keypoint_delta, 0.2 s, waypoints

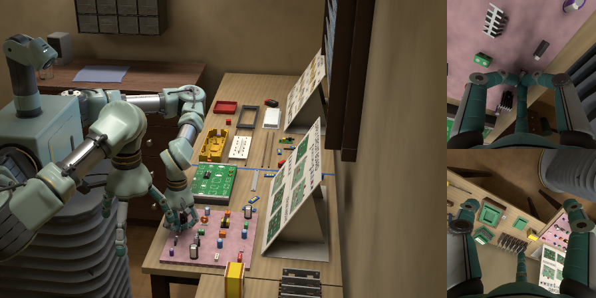R -193 667 952, 0 100 0, 14 0 99, 142, tips 0 -82 147, 71 41 147, -71 41 147. L -137 972 1371, 0 100 0, -62 0 -78, 3, tips 0 8 133, 11 -7 133, -7 -3 133. Base. Camera 984, 0 46 89, 100 0 0

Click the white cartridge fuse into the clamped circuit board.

R499500501501499499501499499 L529450560505500504499500496t500498498i497502499m503501498 B500500500
